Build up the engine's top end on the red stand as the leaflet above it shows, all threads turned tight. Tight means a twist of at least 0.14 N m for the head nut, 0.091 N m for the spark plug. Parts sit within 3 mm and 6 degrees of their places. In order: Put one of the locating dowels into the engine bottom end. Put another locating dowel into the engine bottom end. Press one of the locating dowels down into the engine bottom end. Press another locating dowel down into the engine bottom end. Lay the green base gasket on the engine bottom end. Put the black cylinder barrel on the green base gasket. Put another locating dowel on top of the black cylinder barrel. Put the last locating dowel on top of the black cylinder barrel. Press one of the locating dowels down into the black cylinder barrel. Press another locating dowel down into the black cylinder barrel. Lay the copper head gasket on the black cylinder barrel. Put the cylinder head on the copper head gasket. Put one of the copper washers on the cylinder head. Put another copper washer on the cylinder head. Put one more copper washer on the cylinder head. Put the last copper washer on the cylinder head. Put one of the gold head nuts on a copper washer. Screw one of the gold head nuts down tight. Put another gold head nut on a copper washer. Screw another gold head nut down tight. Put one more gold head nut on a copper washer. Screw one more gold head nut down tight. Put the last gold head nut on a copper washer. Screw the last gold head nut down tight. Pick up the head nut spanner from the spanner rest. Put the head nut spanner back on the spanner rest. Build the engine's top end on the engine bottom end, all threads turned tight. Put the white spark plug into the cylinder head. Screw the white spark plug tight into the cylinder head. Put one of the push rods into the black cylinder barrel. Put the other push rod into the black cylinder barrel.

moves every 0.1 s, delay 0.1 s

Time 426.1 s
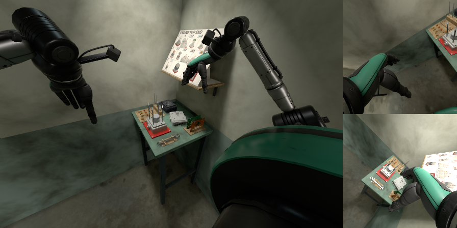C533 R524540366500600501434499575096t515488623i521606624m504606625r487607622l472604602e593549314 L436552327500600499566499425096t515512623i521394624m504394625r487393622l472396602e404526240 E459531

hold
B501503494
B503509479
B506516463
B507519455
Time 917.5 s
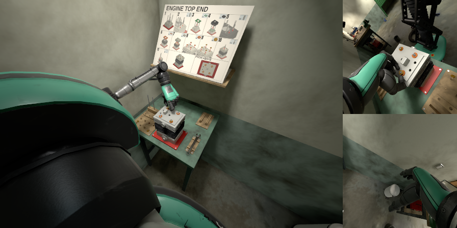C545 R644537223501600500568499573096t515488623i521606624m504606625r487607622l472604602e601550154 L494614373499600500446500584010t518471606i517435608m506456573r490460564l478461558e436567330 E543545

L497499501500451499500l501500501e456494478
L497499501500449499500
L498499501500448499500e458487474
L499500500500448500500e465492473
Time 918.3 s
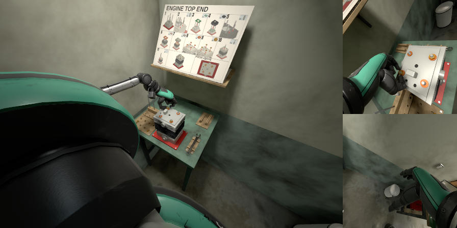C545 R644537223501600500568499573096t515488623i521606624m504606625r487607622l472604602e601550154 L492614373498600499407498464010t518471606i517435608m506457574r490460566l479461559e408562312 E543545

L499500500500474500500t500495500i501505500
L500500501500487500500
Li501505500
Lt500501500i500505500
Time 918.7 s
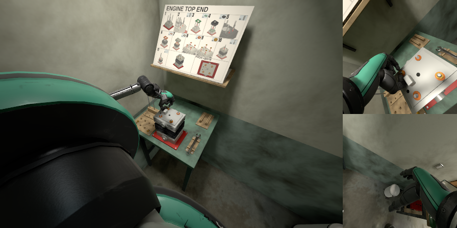C545 R644537223501600500568499573096t515488623i521606624m504606625r487607622l472604602e601550154 L492614373499600500428499430005t518467606i518439608m506457574r490460566l479461559e406566307 E543545

Lt500503500i500505500
Li500503500
Lt500499499i500502498
Lt501495498i501504497m500500497r500500498l500500498
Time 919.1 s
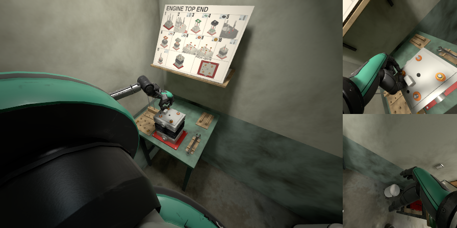C545 R644537223501600500568499573096t515488623i521606624m504606625r487607622l472604602e601550154 L492614373499600500428499430005t518469606i518443609m506457574r490460566l479461559e406566307 E543545

Lt500493498i501505497r500500497l500500497
Lt500497499i501503498m500500497r500500497
L500500499500505500500m500500497r500500497l501499497
L500500500500515500500m500500497r500500497
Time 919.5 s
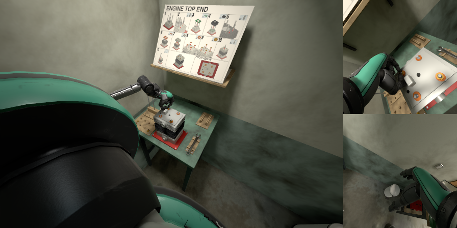C545 R644537223501600500568499573096t515488623i521606624m504606625r487607622l472604602e601550154 L492614373499600499428499430002t518467606i518442608m506456571r490460563l479461557e406566307 E543545

L501501500500527500500i501505497m500500497r500500497l501499498
L502501500500540500500i501506497m500500497r500500497l500500498
L502501500500548500500t501498499m500500497l500500498
L502500500500550500500i501507497m500500497r500499498l500500498
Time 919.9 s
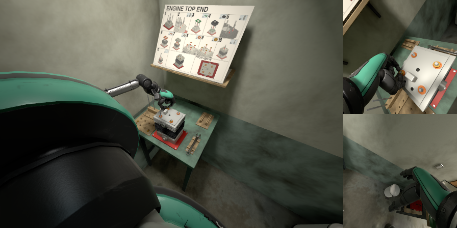C545 R644537223501600500568499573096t515488623i521606624m504606625r487607622l472604602e601550154 L493614373499600499409499459002t517466605i519442608m506456567r490460560l479460554e407562311 E543545

L502500500500549500500r500499498l500499498e526503525
L502500499500548500500m500499498
L502501498500549499500t500497498r499499499
L501501498500551500500
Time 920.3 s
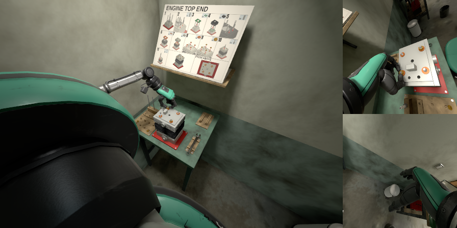C545 R644537223501600500568499573096t515488623i521606624m504606625r487607622l472604602e601550154 L493614373499600499404499527002t518466606i518442608m506456564r490459557l479459551e416561321 E543545

L501501498500550500500
L501500498500542500500r500498499l500499500
L501500499500531500500
L500500499500518500500
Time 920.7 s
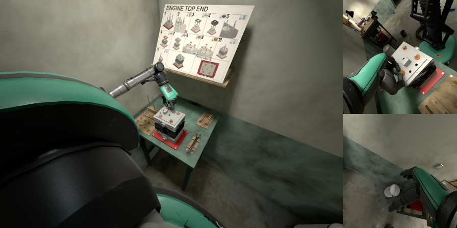C545 R644537223501600500568499573096t515488623i521606624m504606625r487607622l472604602e601550154 L494614373500600499441501581002t517466606i518442608m506455563r490458556l478458551e434566329 E543545

hold
hold
hold
hold
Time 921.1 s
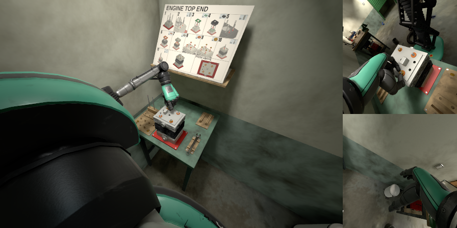C545 R644537223501600500568499573096t515488623i521606624m504606625r487607622l472604602e601550154 L494614372500600499455501589002t518466606i519442608m506455563r490457556l478458551e438567331 E543545

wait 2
Lt500499499i500503498
Lt501500500i500501500
Lt500501500i500499500
Lt500502500i500498500
Lt500503501i500497500
Lt500504501i500497500
Lt500503500i499495500m500501503r500501502l500501501
Lm500500506r500503503l501502505
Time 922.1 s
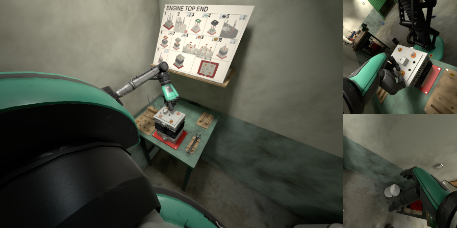C545 R644537223501600500568499573096t515488623i521606624m504606625r487607622l472604602e601550154 L494614372500600499455501589007t518469606i518439608m506455563r490457556l478458551e438567331 E543545

Lm500501507r500502506l500501503
Lm500500506r500501503l501502503
Lm500500505r500500502l501502503
Lm500500502r500500502
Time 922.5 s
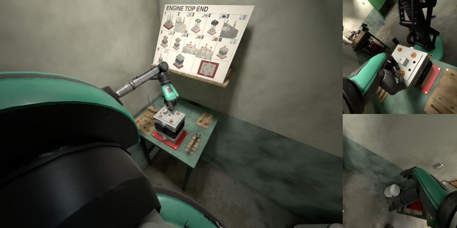C545 R644537223501600500568499573096t515488623i521606624m504606625r487607622l472604602e601550154 L494614372500600499455501589010t518471606i517435608m506457571r490460561l478460555e438567331 E543545

Lm500500502l500500502
Lr500500502l500500502
Lr500500502
L500500500500496500500r500500502
L500500501500489500500r500500502
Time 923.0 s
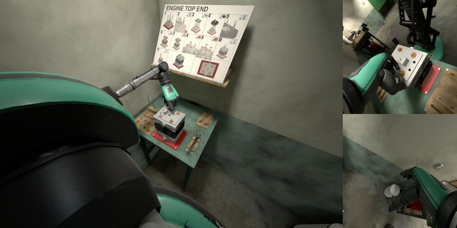C545 R644537223501600500568499573096t515488623i521606624m504606625r487607622l472604602e601550154 L494614372500600499455501589010t518471606i517435608m506457574r490460564l479461559e438567331 E543545

L499500501501480500500
L499500501501471500500
L498499501500465500500
L498499501500463500500
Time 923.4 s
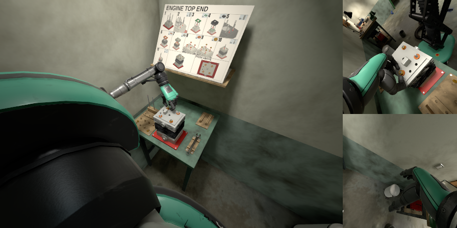C545 R644537223501600500568499573096t515488623i521606624m504606625r487607622l472604602e601550154 L494614373499600500433499574010t518471606i517435608m506457574r490460566l479461559e431567328 E543545

L498499501500467500500
L499500500500474499500e475487489
L500500500500484499500
L500500500500493500500
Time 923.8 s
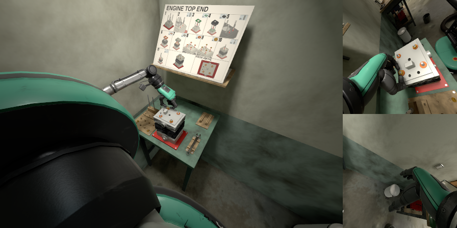C545 R644537223501600500568499573096t515488623i521606624m504606625r487607622l472604602e601550154 L493614373499600500407499537010t518471606i517435608m506457574r490460566l479461559e419563323 E543545

L500500501500498500500
hold
hold
Le501505499
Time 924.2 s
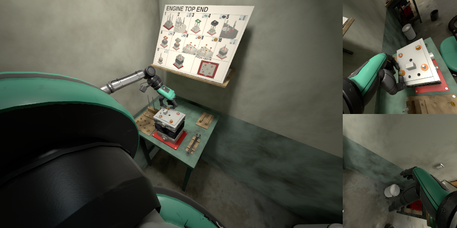C545 R644537223501600500568499573096t515488623i521606624m504606625r487607622l472604602e601550154 L493614373499600500405499531010t518471606i517435608m506457574r490460566l479461559e418562322 E543545

Le505516495
Le510526492
Le513529491
Le516529491
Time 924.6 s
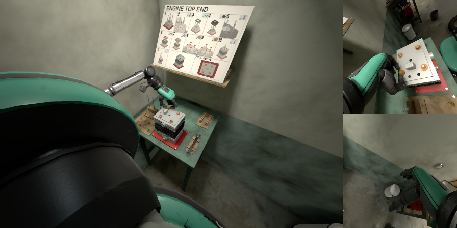C545 R644537223501600500568499573096t515488623i521606624m504606625r487607622l472604602e601550154 L493614373499600500405500531010t518471606i517435608m506457574r490460566l479461559e420567320 E543545

Le517527492
hold
L500500499
hold
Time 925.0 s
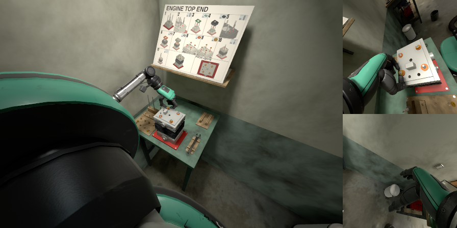C545 R644537223501600500568499573096t515488623i521606624m504606625r487607622l472604602e601550154 L493614373499600499405500531010t518471606i517435608m506457574r490460566l479461559e425577317 E543545

hold
L500500500500499500500
L500500500500493500500
L499500501500485500500
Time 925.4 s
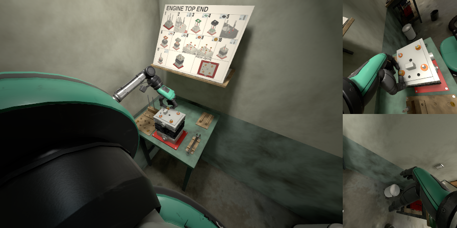C545 R644537223501600500568499573096t515488623i521606624m504606625r487607622l472604602e601550154 L493614373499600500404499530010t518471606i517435608m506457574r490460566l479461559e425577317 E543545

L499500500500476500500
L498499500500469500500e488511478
L498499500500471500500
L499499500500479500500t500498501i501503500
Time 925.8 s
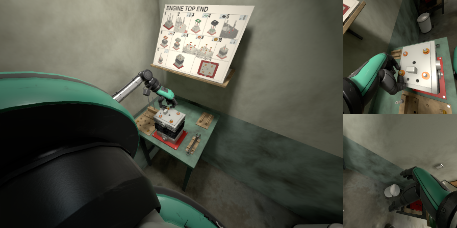C545 R644537223501600500568499573096t515488623i521606624m504606625r487607622l472604602e601550154 L493614373499600499400499494010t518471606i517435608m506457574r490460566l479461559e421580311 E543545

L500500500500489500500t500495501i501505500
Lt500496500i501505499
Lt500497500i500506500
Li500505500
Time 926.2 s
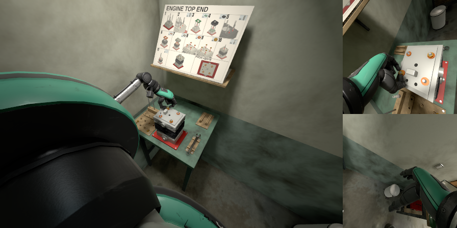C545 R644537223501600500568499573096t515488623i521606624m504606625r487607622l472604602e601550154 L493614373499600499402499480004t518467606i518440608m506457574r490460566l479461559e419582307 E543545

Li500502500
Lt500501498i500501498
Lt500498498i501504497m500500497r500500497l500499498
L500500500500501500500t500496498i501506497l501500497
L500500500500509500500m500500497r500500497l501499497
L500500500500519500500t501495498i501506497m500500497r500500497l501499498
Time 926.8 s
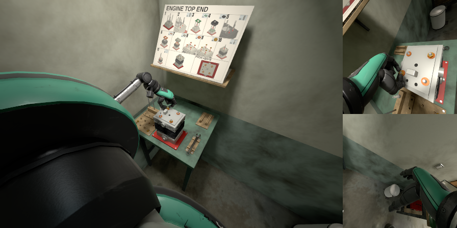C545 R644537223501600500568499573096t515488623i521606624m504606625r487607622l472604602e601550154 L493614373499600499402499481002t517466605i518442607m506456572r490460564l479461557e419582307 E543545

L501501499500531500500i501507497m500500497r500500497l501499498
L502501499500540500500m500500497r500500497l500500498
L502501499500545500500m500500497r500500497l500500498
L501501499500546500500
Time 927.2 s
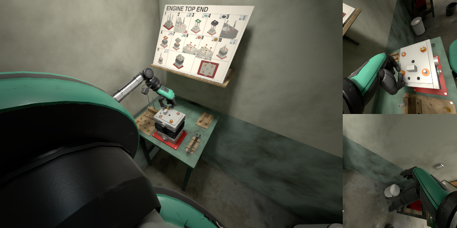C545 R644537223501600500568499573096t515488623i521606624m504606625r487607622l472604602e601550154 L493614373499600500402499520001t518466606i518442608m506456568r490460560l479460554e423578315 E543545

L501501498500546500500t500495498m500500497r500499498l500499498
L501501498500545500500e529485525
L501501498500537500500e521482521
L500501499500527500500m500499498r499499499l500499499e513482516
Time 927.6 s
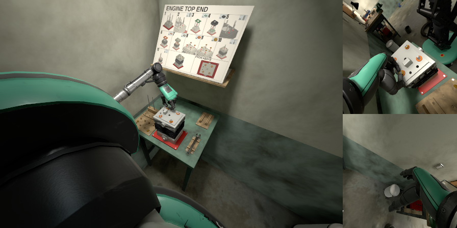C545 R644537223501600500568499573096t515488623i521606624m504606625r487607622l472604602e601550154 L494614373499600500434500575001t518466606i518443608m506456564r490459558l479459552e435572326 E543545

L500501500500515500500
L499501500t500496498i501506497m500499499r500499499
Lt500495498i501507496r500499499
hold
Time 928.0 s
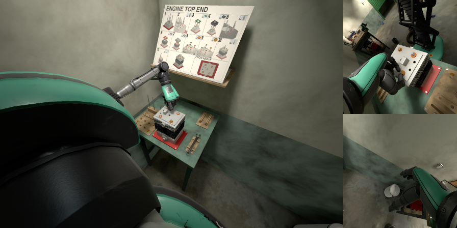C545 R644537223501600500568499573096t515488623i521606624m504606625r487607622l472604602e601550154 L494614373500600500455500589002t518466606i518442608m506455563r490458557l478458551e439568331 E543545

Lr500499499
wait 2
Lt500498499i501504498
Lt500499500i500501500
Lt500501500i500499500
Lt500502500i500498500
Lt500503500i500498500
Lt500504500i499497500
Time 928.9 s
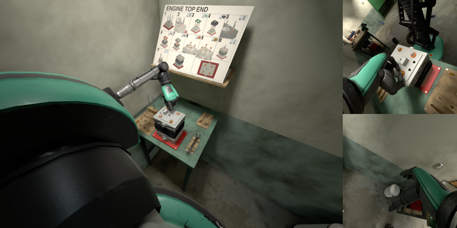C545 R644537223501600500568499573096t515488623i521606624m504606625r487607622l472604602e601550154 L494614373499600500455500589003t517467605i518441608m506455563r490457556l478458551e438568331 E543545

Li499494499m500501504r500502504l500501503
Lt500502501i499496500m500501506
Li500498500m500500506r500503504l501502506
Lm500500506r500501505
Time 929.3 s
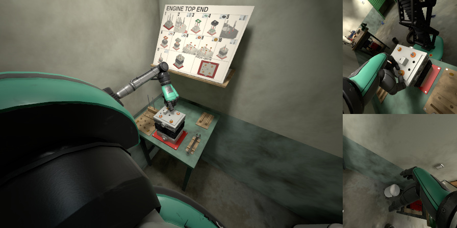C545 R644537223501600500568499573096t515488623i521606624m504606625r487607622l472604602e601550154 L494614373500600500455500589010t517470606i518435608m506456566r490459559l478459553e438568330 E543545

Lm500500505l500500503
Lm500501504r500499503l500500502
Lm500500502r500500502
Lr500500502
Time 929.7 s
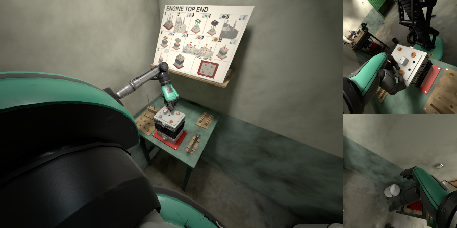C545 R644537223501600500568499573096t515488623i521606624m504606625r487607622l472604602e601550154 L494614373500600500455500589010t517471606i518435608m506457573r490460564l478460558e438568330 E543545

Ll500500501
L500499500500496500500
L500499500500489500500
L499500501500480500500
L499500501500471500500
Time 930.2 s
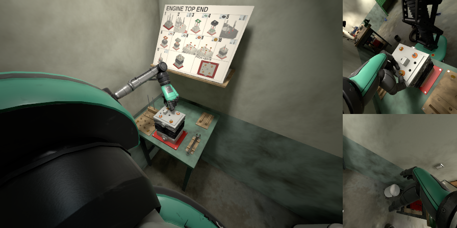C545 R644537223501600500568499573096t515488623i521606624m504606625r487607622l472604602e601550154 L494614373499600500446500584010t517471606i518435608m506456574r490460566l478460559e437568330 E543545

L498500501500465500500
L498500501500463500500e464492485
L498499501500467499500
L499499500500474499500
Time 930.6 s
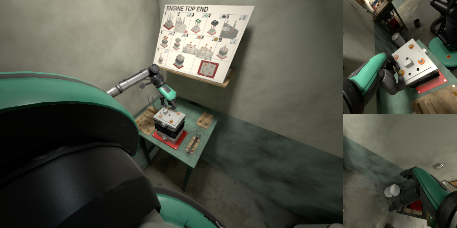C545 R644537223501600500568499573096t515488623i521606624m504606625r487607622l472604602e601550154 L494614373498600500413499549010t517471606i518435608m506456574r490460566l478460559e425566325 E543545

L500499500500484499500
L501500500500493500500
L500500501
L500500501
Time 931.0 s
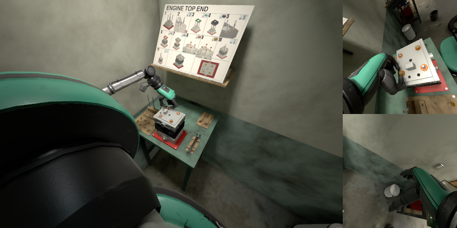C545 R644536223501600500568499573096t515488623i521606624m504606625r487607622l472604602e601550154 L494614373499600499405499531010t517471606i518435608m506456574r490460566l478460559e418564321 E543545

hold
hold
hold
Le504511496
Le510523493
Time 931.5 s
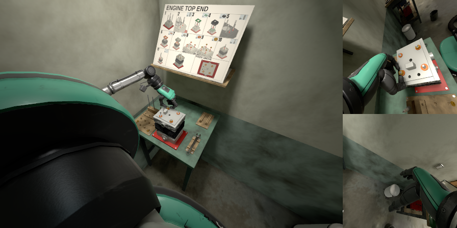C545 R644536223501600500568499573096t515488623i521606624m504606625r487607622l472604602e601550154 L493614373499600500405499531010t517471606i518435608m506456574r490460566l478460559e418564321 E543545

Le514529491
Le516529491
L500500500e519528491
Le516521493
